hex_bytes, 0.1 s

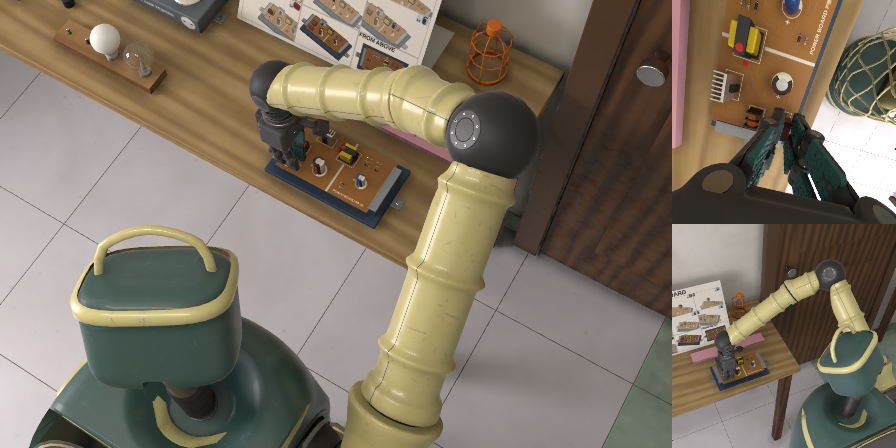R -159 1488 825, 1 100 -1, -52 0 -86, 11. Camera 2360, -4 91 42, 100 5 0

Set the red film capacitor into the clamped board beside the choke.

7FF800810800800800FF8
